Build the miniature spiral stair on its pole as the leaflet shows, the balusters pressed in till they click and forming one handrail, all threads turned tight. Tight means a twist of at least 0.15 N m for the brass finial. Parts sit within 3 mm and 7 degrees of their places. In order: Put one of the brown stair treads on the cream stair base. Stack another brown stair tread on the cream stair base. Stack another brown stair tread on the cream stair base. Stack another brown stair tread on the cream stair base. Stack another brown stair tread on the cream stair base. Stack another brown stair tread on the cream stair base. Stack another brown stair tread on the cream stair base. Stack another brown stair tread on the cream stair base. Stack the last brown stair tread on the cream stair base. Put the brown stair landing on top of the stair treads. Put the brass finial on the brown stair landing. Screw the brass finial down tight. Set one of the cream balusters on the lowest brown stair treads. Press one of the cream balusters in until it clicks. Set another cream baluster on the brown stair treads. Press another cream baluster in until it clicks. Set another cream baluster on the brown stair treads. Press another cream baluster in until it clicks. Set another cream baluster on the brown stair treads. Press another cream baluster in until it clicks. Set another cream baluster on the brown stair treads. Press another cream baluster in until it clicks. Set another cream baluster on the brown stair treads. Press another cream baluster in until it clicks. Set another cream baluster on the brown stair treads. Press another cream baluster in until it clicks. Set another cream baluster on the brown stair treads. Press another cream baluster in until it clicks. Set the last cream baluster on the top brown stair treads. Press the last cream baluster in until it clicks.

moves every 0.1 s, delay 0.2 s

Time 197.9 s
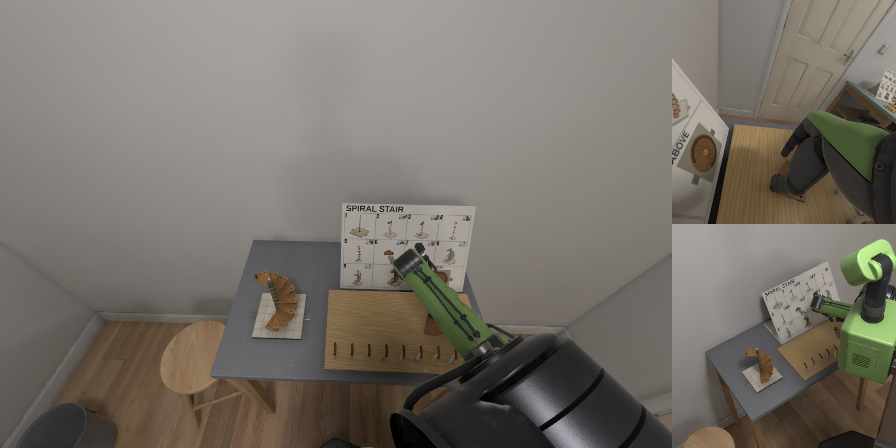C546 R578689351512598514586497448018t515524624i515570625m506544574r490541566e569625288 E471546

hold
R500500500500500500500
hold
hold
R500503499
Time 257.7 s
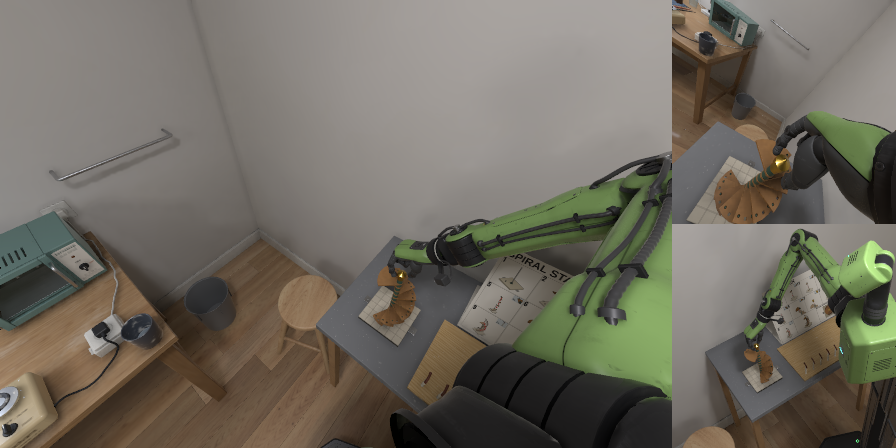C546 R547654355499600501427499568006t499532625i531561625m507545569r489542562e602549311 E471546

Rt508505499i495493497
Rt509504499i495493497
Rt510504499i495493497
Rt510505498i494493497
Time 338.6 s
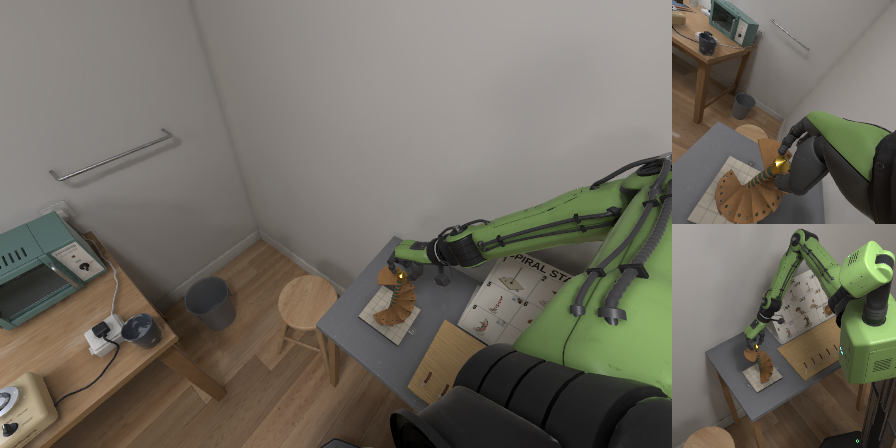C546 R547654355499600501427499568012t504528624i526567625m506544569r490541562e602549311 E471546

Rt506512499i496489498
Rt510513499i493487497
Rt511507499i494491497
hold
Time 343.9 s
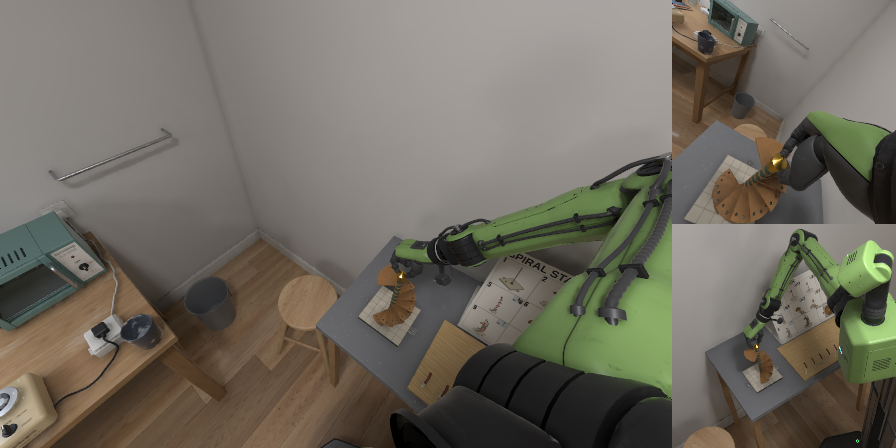C546 R547654355500600502427499568004t509535623i516564625m506544569r490541562e602549311 E471546

Rt498496500i505503500
Rt490501500i511499500
Rt485506500i513494500
Rt487507500i511493500
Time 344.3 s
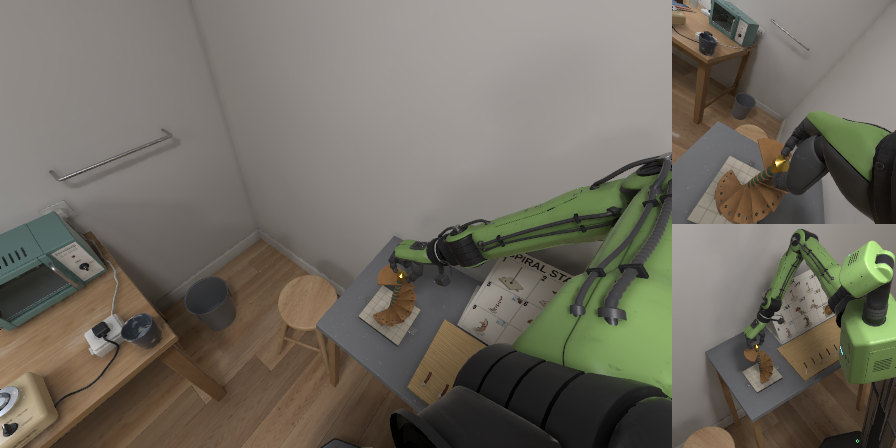C546 R547654355500600501427499568015t513526624i518569625m506544569r490541562e602549312 E471546

Rt495509500i504492500
Rt505511499i498490498
Rt510513499i493487497
Rt511508499i494490497
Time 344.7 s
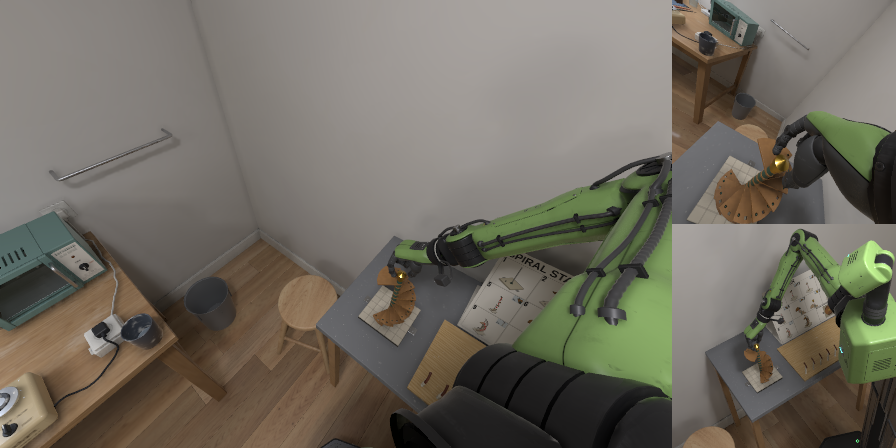C546 R547654355499600501427499568001t500536624i530560625m506544569r490541562e602549311 E471546

Ri495491497
Rt511507499i495492497
Rt511507498i494492496
Rt513507497i494492496
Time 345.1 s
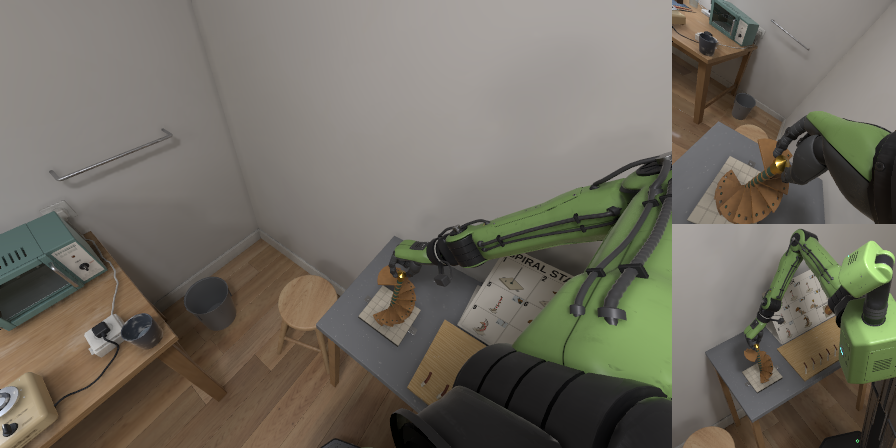C546 R547654355499600501427499568001t502536624i527561625m506544569r490541562e602549311 E471546

Rt514507497i494491496
Rt514508497i494490496
Rt513509497i494489496
Rt512510497
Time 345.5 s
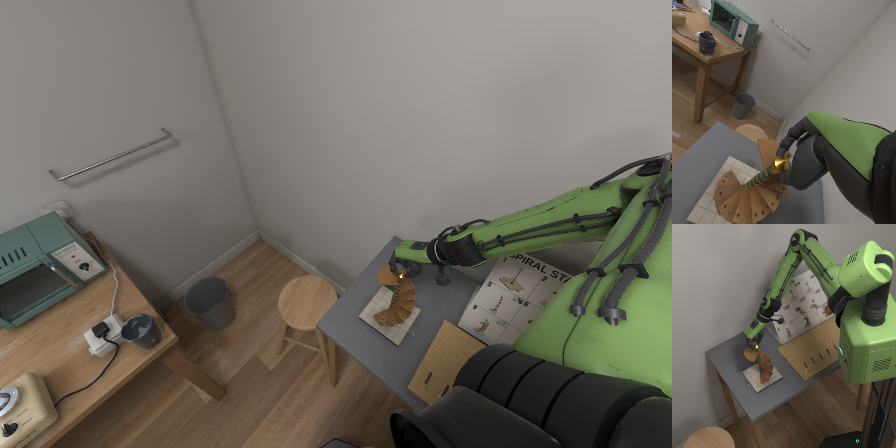C546 R547654355500600501427499568004t506534623i521564625m506544569r490541562e602549311 E471546

Rt507496501i497502500
Rt506493501i499505500
Rt506491501i500506500
Rt500495500i503504500
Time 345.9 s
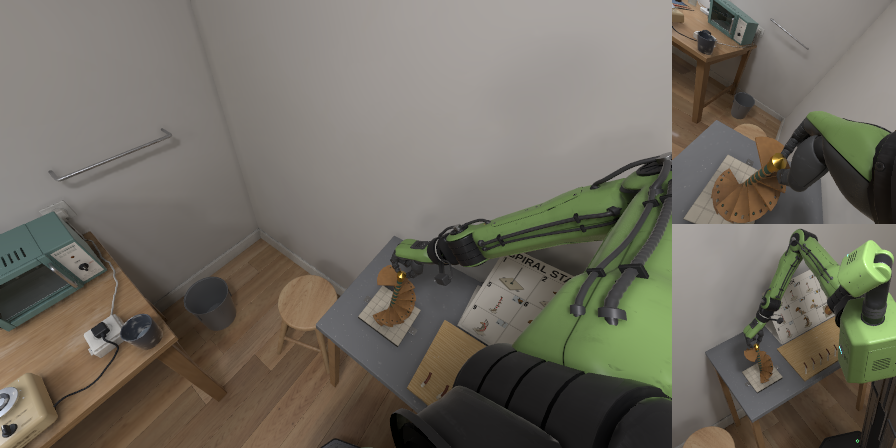C546 R547654355499600501427499568011t513529624i515567625m506544569r490541562e602549311 E471546

Rt492499500i508500500
Rt486504500i513496500
Rt486507500i513493500
Rt492508500i507492500
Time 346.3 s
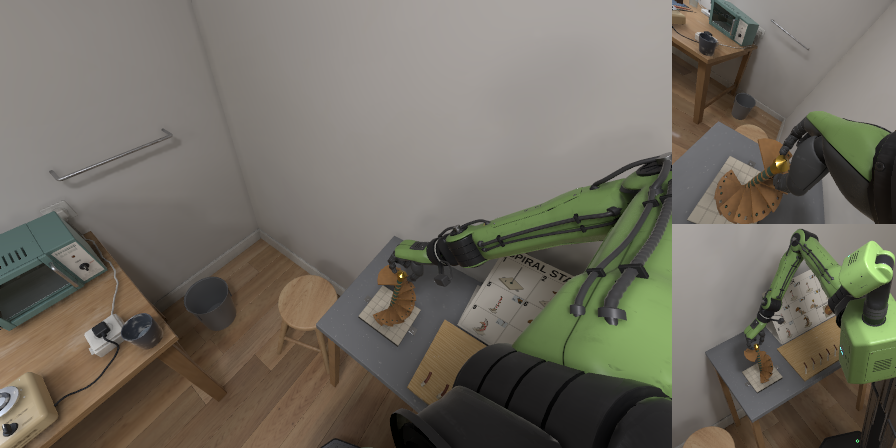C546 R547654355499600501427499568014t507527624i523568625m506544569r490541562e602549311 E471546

Rt501510500i500491499
Rt508513499i494488497
Rt510512498i493488496
Rt510507499i494491497
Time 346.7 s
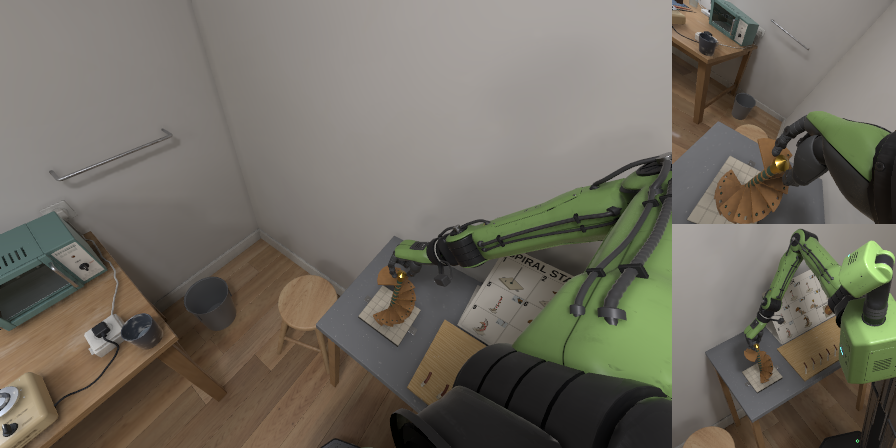C546 R547654355500600501427499568000t502537624i529560625m506544569r490541562e602549311 E471546

Rt511507499i495492497
Rt511507499i495492497
Rt512507498i494492497
Rt514507497i494491496
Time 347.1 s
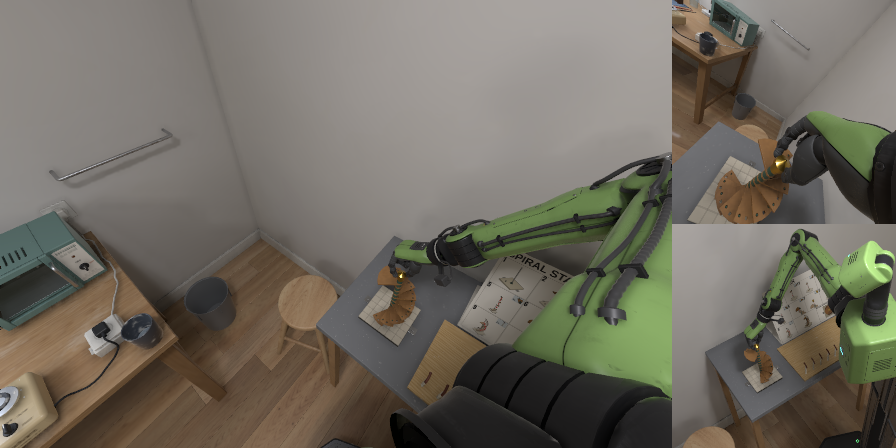C546 R547654355499600501427499568001t502536624i526561625m506544569r490541562e602549311 E471546

Rt514508497i494491496
Rt514509497i495489496
Ri496489496
Rt512510497
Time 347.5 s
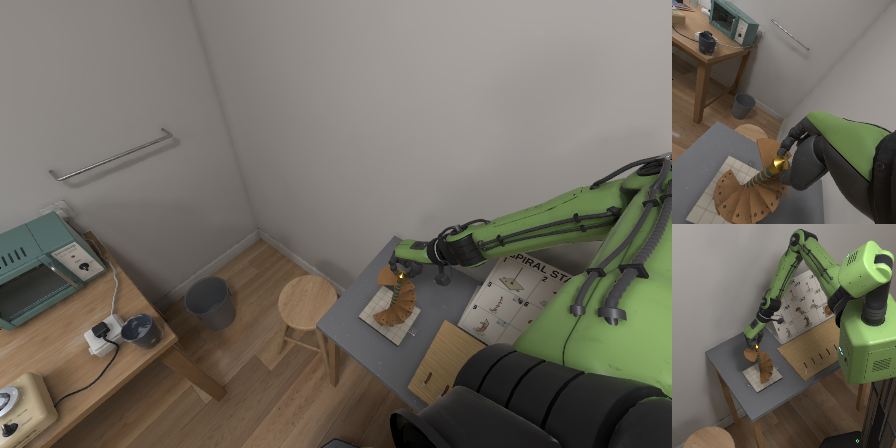C546 R547654355500600501427499568004t507534623i519564625m506544569r490541562e602549311 E471546

Rt507494501i498503500
Rt506491501i498506500
Rt504492501i500506500
Rt496497500i506503500
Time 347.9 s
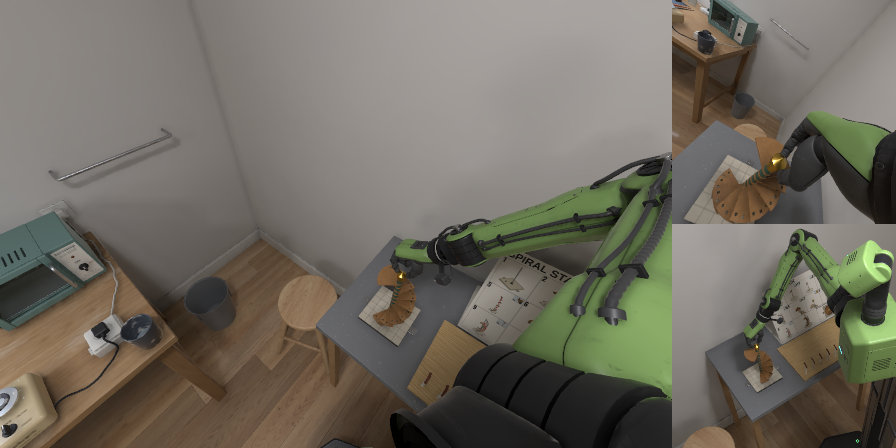C546 R547654355500600501427499568011t513529624i516566625m506544569r490541562e602549311 E471546

Rt488502500i511498500
Rt486506500i514494500
Rt489508500i510492500
Rt498509500i503491500
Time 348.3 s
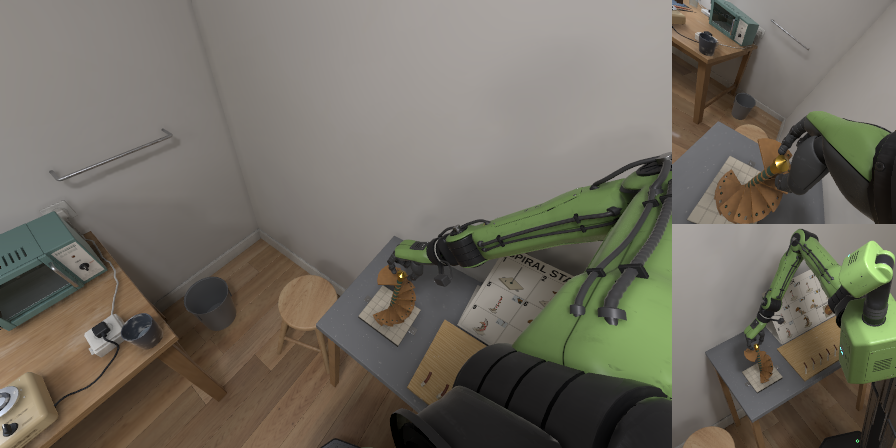C546 R547654355499600501427499568012t504528624i526567625m506544569r490541562e602549311 E471546

Rt506512499i496489498
Rt510513498i493487496
Rt510507499i494491497
hold
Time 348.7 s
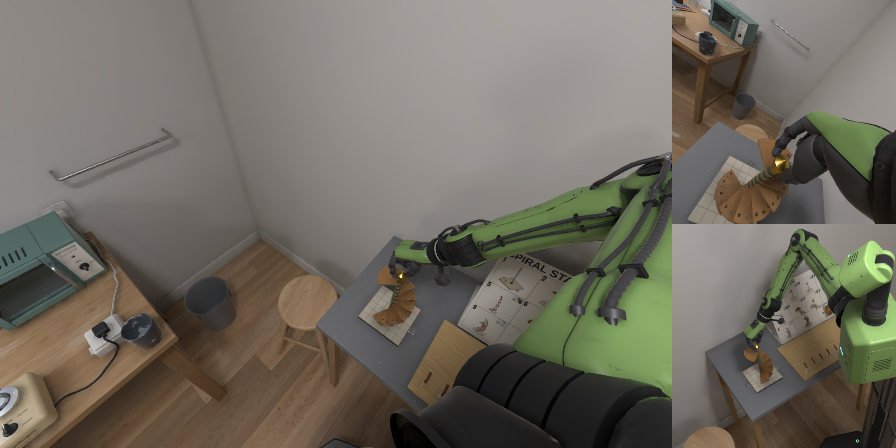C546 R547654355499600501427499568000t502537624i528560625m506544569r490541562e602549311 E471546

Rt510507499
Ri495491497
Rt511507499
Rt512507498i495491496
Ri495491496
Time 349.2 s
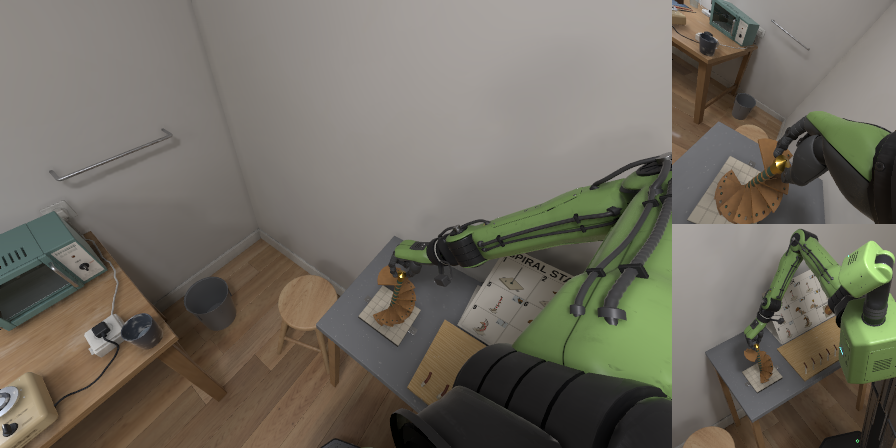C546 R547654355499600501427499568001t502536624i526561625m506544569r490541562e602549311 E471546

Rt512508498i495491496
hold
Rt503497501i499501500
Rt501494501i501504500
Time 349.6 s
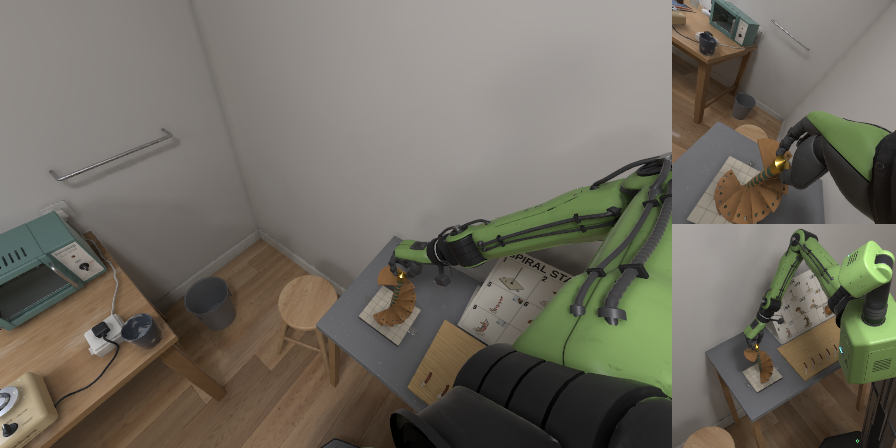C546 R547654355499600501427499568004t505534624i522563625m506544569r490541562e602549311 E471546

Ri502504500
Rt498497500i503502500
Rt495500500i505499500
Rt493503500i506496500
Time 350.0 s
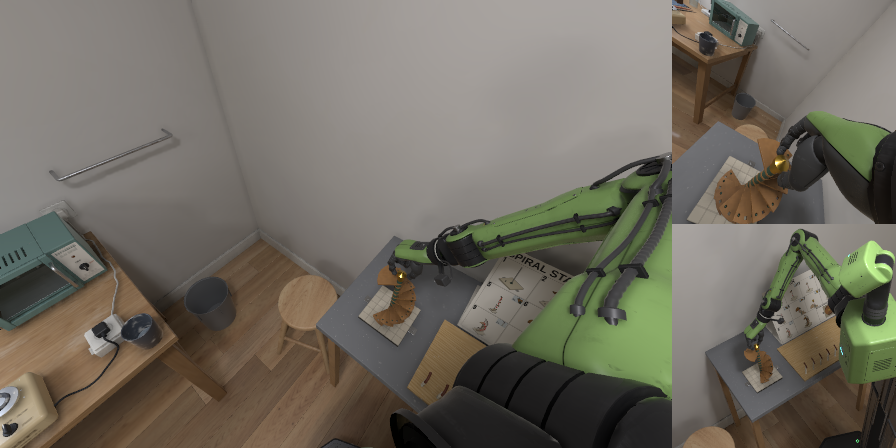C546 R547654355499600501427499568012t505529624i525567625m506544569r490541562e602549311 E471546

Rt494505500i506495500
Rt498507499i502494499
Rt505510499i497491498
Rt510512499i494488497
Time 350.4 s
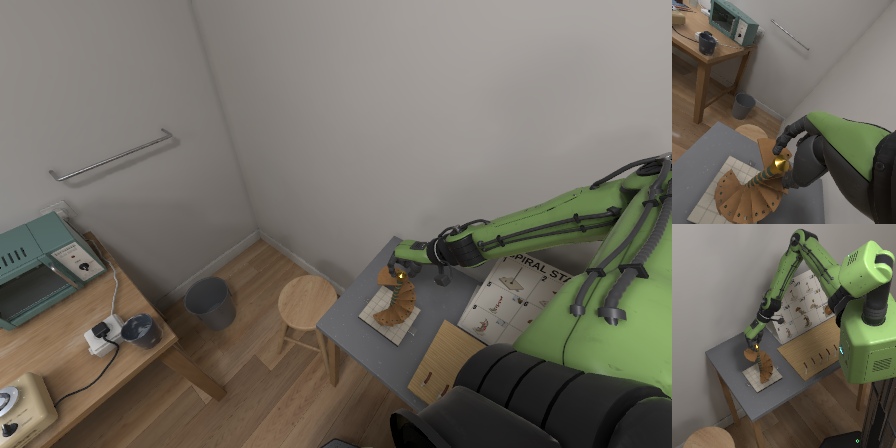C546 R547654355499600501427499568005t498533624i531562625m506544569r490541562e602549311 E471546

Rt512508500i494490498
hold
Ri495492497
hold
Rt510506499
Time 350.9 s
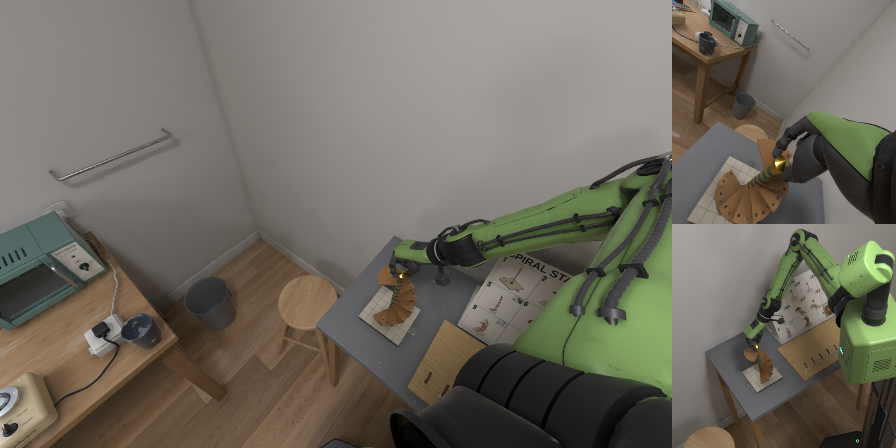C546 R547654355499600501427499568000t502537624i528559625m506544569r490541562e602549311 E471546

hold
Ri496492497
Ri495492497
Rt511506499
Rt508508498i496490496
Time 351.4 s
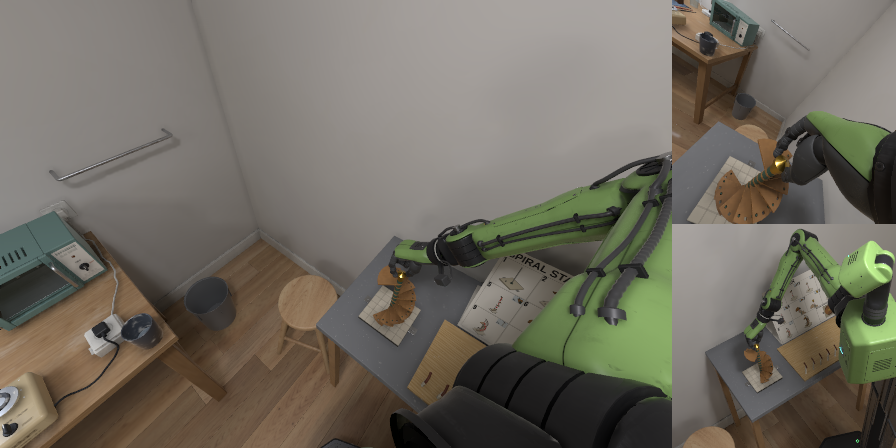C546 R547654355499600501427499568000t502537624i527560625m506544569r490541562e602549311 E471546

Rt506504499i499494497
Rt501497500i501501499
Rt499493501i503504500
Rt501492501i501505500
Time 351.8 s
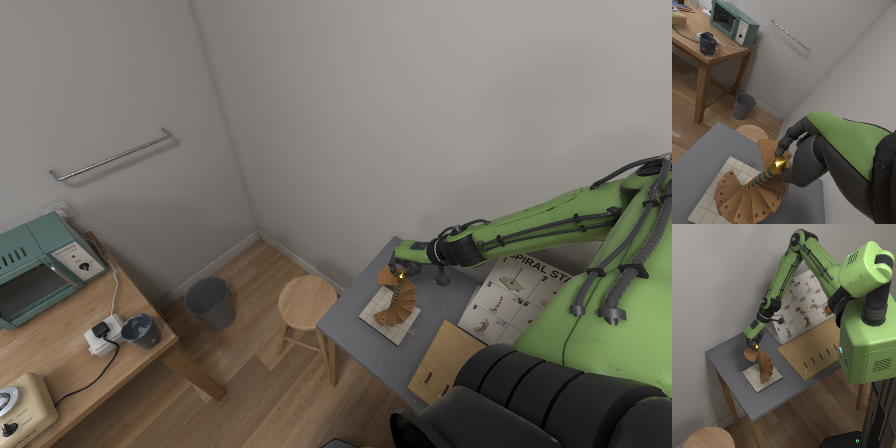C546 R547654355499600501427499568002t502536623i526563625m506544569r490541562e602549311 E471546

Rt505492501i496505500
Rt510494500i491505500
Rt512496500i489504500
Rt499501500i501499500
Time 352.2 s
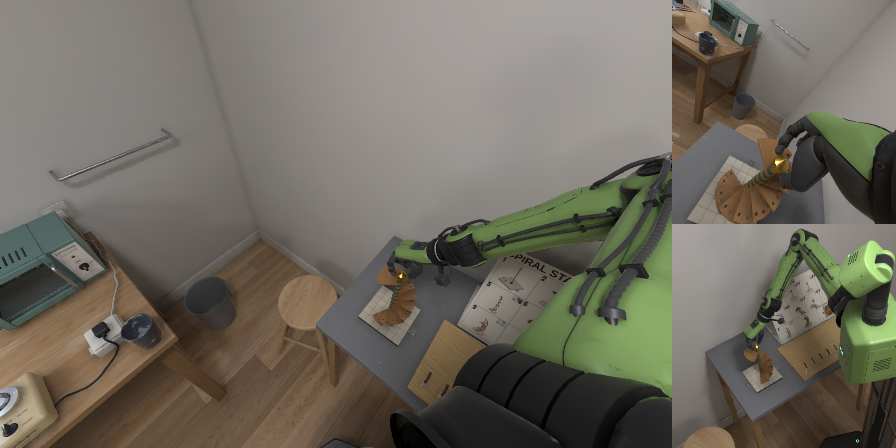C546 R547654355499600501427499568013t507528624i523568625m506544569r490541562e602549311 E471546

Rt502499500i498499500m500500504r500499502
Rt503498500i497499500m500500505r500499504
Ri496501501
Rt503497500i498503501m500500503
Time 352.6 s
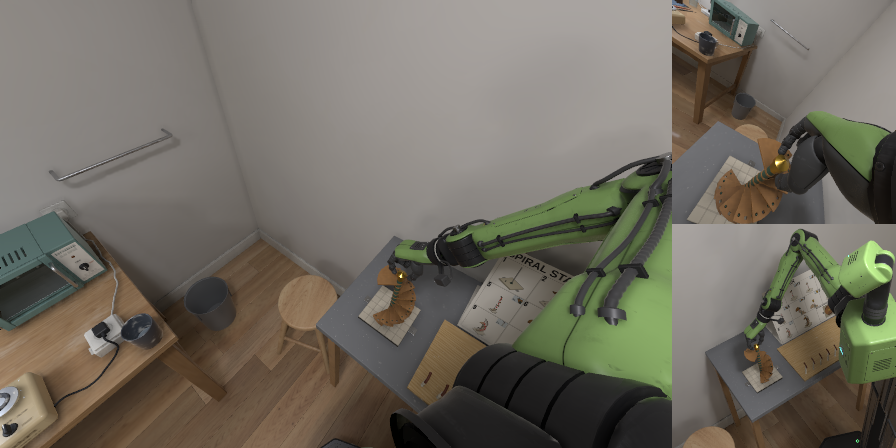C546 R547654355499600501427499568015t512526624i518569625m506543572r490540564e602549311 E471546

Rt501490502i501511502m500500512
Rt500479502i503522501m498514535
Rt501473501i505530499m499544548
Rt500474498i506522498m500554538
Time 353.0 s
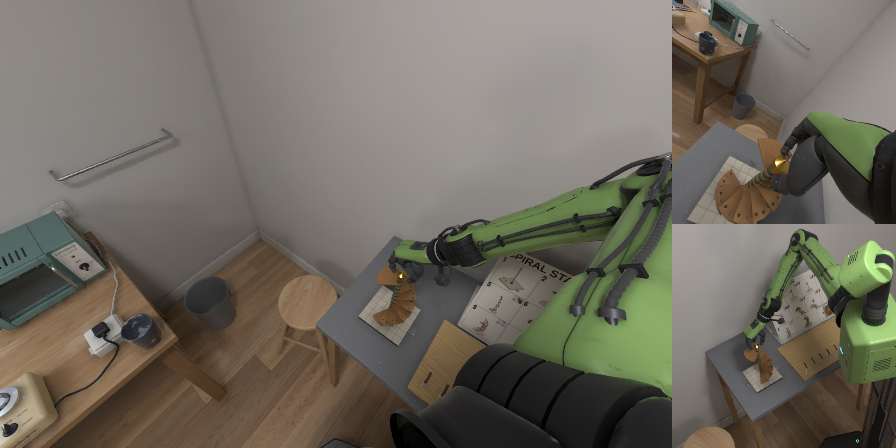C546 R547654355499600501427499568031t515516626i517580627m506544588r490540566e602549311 E471546

Rt500482497m502545517
Ri503506498m502522502
Rm501513500
Rm500508499
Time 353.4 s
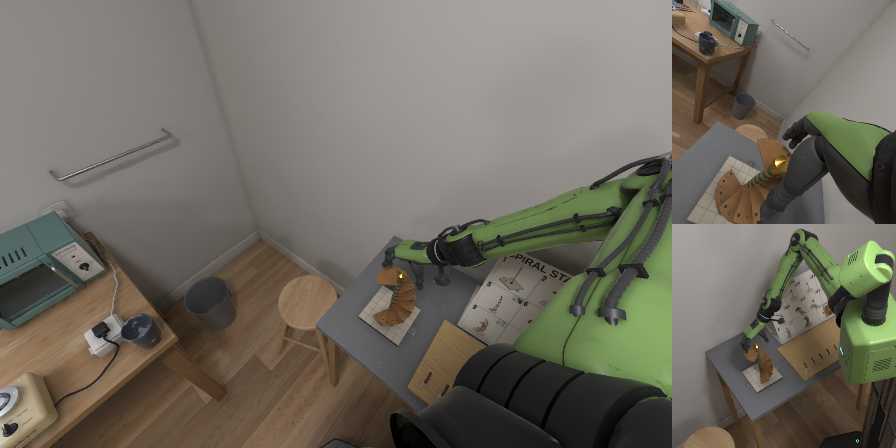C546 R547654355499600501427499568096t515489624i523603625m506599626r490540566e602549311 E471546

Rt500502501i500500501m500501500
R500500500500496499500t500513501i500487501m500489499
R500499500500490498500t500516501i500484501m500488500
R499499500500488497500t500513501i500488500m500488500
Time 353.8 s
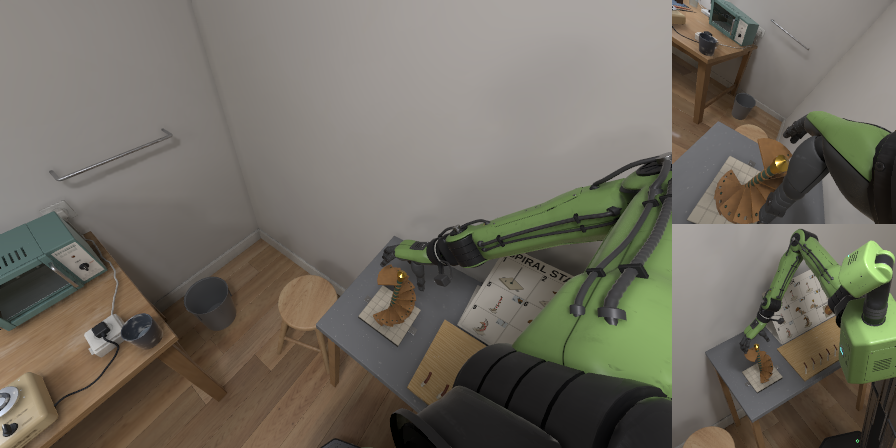C546 R547654355500600501425499567096t515491624i524602625m506602625r490540566e602549312 E471546

R498500499500490497500t500506500i500490499m500488500
R499500500500494498500i500488500m500488500
R500499500500497499500t500500498i500487500m500488500
Rt500508499i500488500m500488500
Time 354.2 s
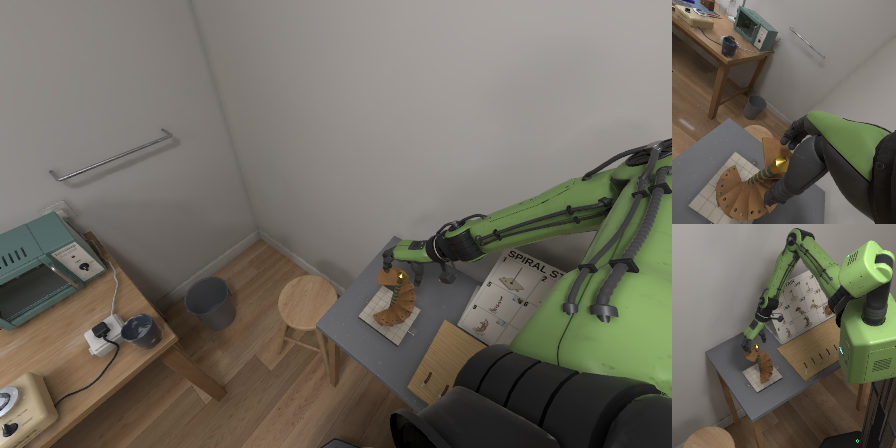C546 R547654355504600502417502556066t515504625i524584625m506585625r490540566e599546314 E471546

Rt500511500i500495500m500488500
Rt500511500i500495500m500495500
Rt500511500i500496500m500496500
R499500500t500500499i500499500m500499500
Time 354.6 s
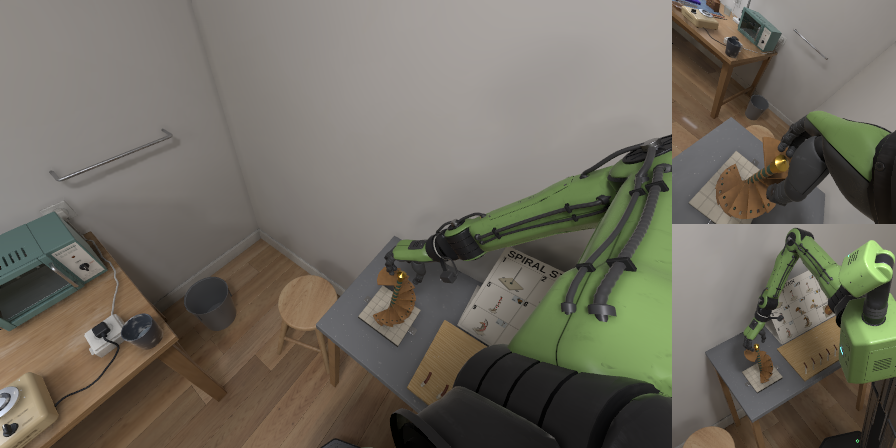C546 R547654355504600502416502555045t515513624i524574625m506572625r490540566e599546315 E471546

Rt500507499i499496499m500494499r500500499
Rt500504500i500495500m500495500r500499500
Ri500496500m500495500r500499500
Rt500504501i500497501m500496501r500500501
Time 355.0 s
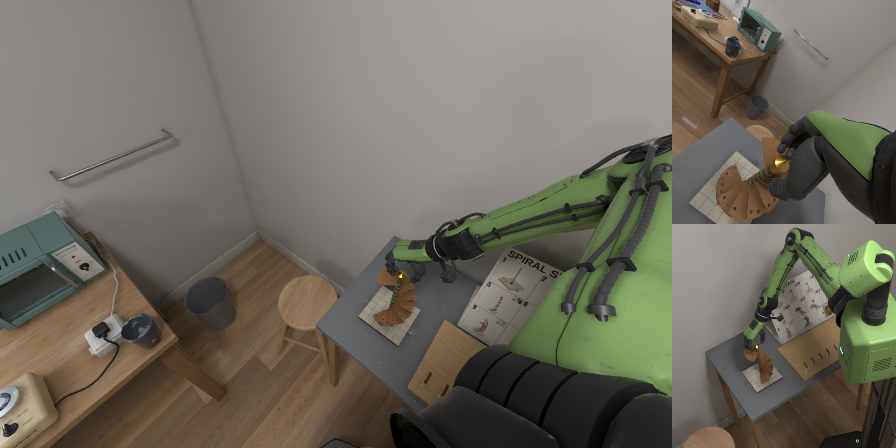C546 R547654355504600501416502555033t515520624i523569625m506568625r490540566e599546315 E471546

Rt500504500i500496500m500495500
Rt500505500i500495500m500495500
Rt500505500i500494500m500500499
Rt500505500i499500500
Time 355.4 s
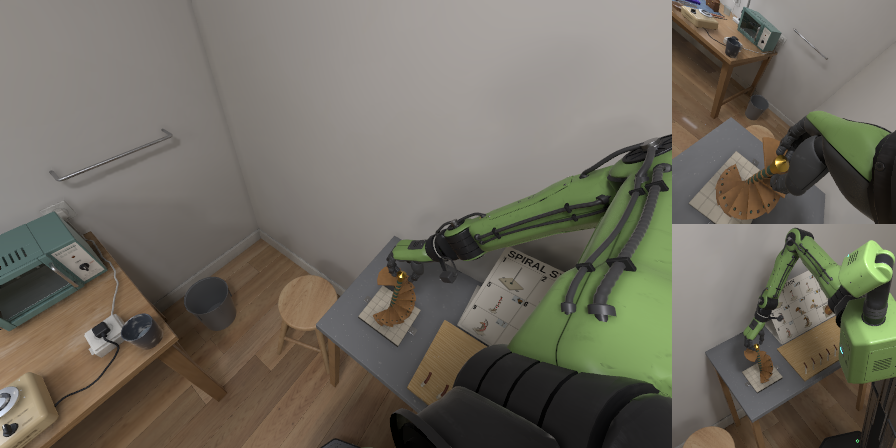C546 R547654355504600501416502555025t515525624i524565626m506564626r490540567e599546315 E471546

Rt500505500i500501500
Rt500505500
Rt500507498i500493498m500496499r500500499
Rt501516495i498487497m500491497r500500497
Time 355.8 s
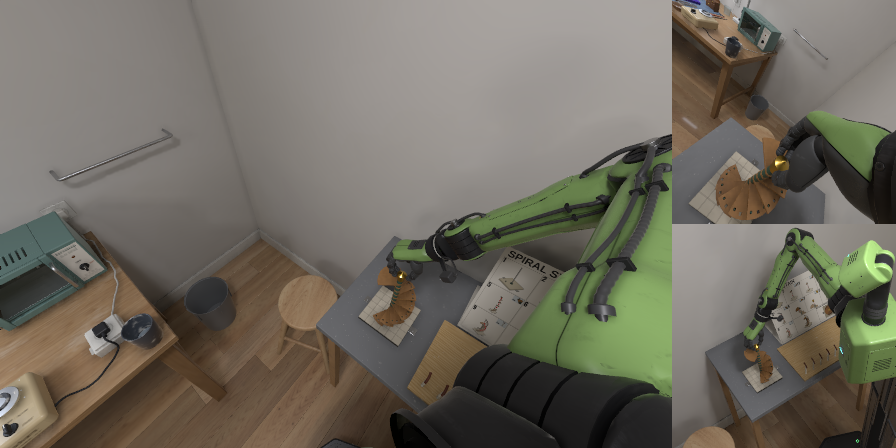C546 R547654355504600501416502555021t515530625i524566626m506565625r490540567e599546315 E471546

Rt502525490i497482495m499486495
Rt503525490i497484495r500500497
Rt503527489i498483494m499487495r500500497
Rr500500497
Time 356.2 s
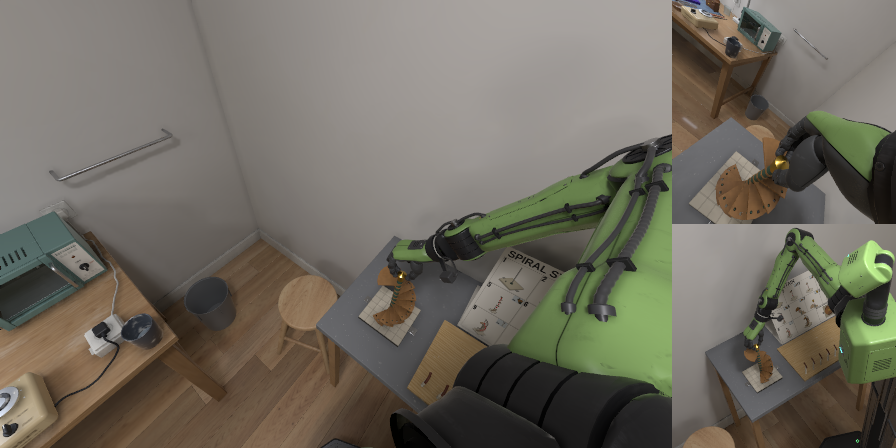C546 R547654355504600501416502555016t515531624i524563626m505563625r490540563e599546315 E471546

Rt503527489i497483494r500500497
Rr500500497
Rt503528488i496482493m500487494
R500500500500501500500t503529488r500501497
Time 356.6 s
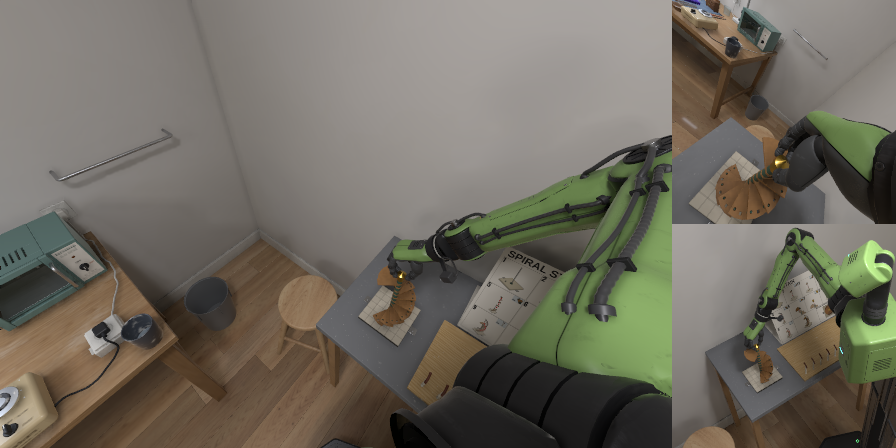C546 R547654355504600501416502555016t515532624i524563626m505562625r490540560e599546315 E471546

R500501500500503501500t503530487i497481493m500486494
R500501500500506501500
R500501500501510500500t504533485i496480492m500485493r500501499
R500501500501512499500t505535483m500484492
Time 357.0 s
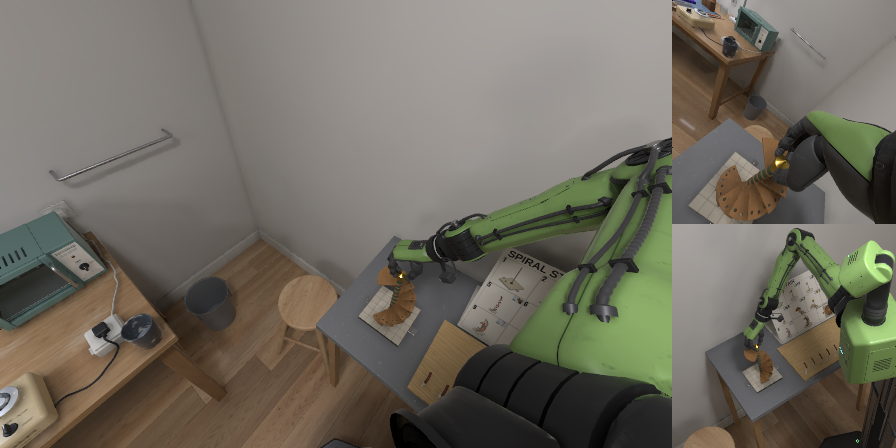C546 R546653355503600501419501559015t515532624i525562626m505562625r490541557e600547314 E471546

R500500500501513499500r500501499
R500500500500513500500t507535483i494481492r500501499
R500500501499513500500
R500500501499512500500
